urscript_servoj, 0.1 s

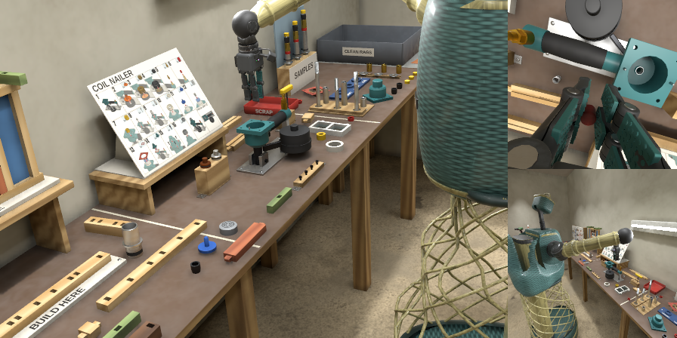R joints 125 59 46 108 100 75 -120, 694 -402 220, 0 -7 -100, 33 94 -6, 17. Torso joints 654. Base. Camera 275 1486 845, 21 -88 -42, -98 -19 -9
servoj([2.1862, 1.0365, 0.7967, 1.8902, 1.7436, 1.3157, -2.0934])
rq_move(216)
set_torso([0.654])
set_base([0.000, 0.000, 0.0000])

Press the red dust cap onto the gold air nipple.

servoj([2.2377, 1.1618, 0.7997, 1.9304, 1.7230, 1.3767, -2.2258])
rq_move(255)
set_base([0.000, 0.000, -0.0003])
